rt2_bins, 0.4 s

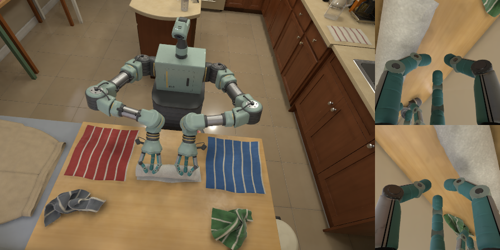R 617 -78 952, 67 0 -74, -37 87 -33, 24, tips 0 -20 146, 18 10 147, -17 10 147. L 611 85 953, 67 0 -74, 37 87 34, 24, tips 0 21 147, 17 -10 146, -17 -10 147. Base. Camera 977 58 1848, -58 1 -82, -8 99 7

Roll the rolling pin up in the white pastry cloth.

0 108 127 116 127 112 128 212 128 128 128 128 128 128 128 128 128 109 127 117 126 112 128 211 128 128 128 128 128 128 128 128 128 128 128 128
